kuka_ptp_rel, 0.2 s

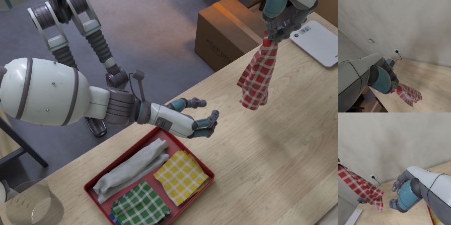R joints 143 31 -133 106 146 17 40, 789 92 1086, -1 91 -40, 100 0 -1, 26, tips 21 35 153, 30 81 155, 6 81 155. L joints 153 36 -106 87 80 -103 96, 813 244 1309, 1 -1 -100, -58 -81 0, 0, tips 19 -52 152, 28 -63 154, 6 -65 154. Torso joints 430. Base. Camera 1067 -233 1790, -41 29 -87, 58 81 0

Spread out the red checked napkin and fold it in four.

R: PTP_REL {A1 0.18, A2 -0.68, A3 -0.09, A4 -0.13, A5 0.51, A6 0.36, A7 0.01}
R: GRIP(25.7)
L: PTP_REL {A1 0.38, A2 -1.94, A3 -1.30, A4 -2.48, A5 1.54, A6 -3.05, A7 4.88}
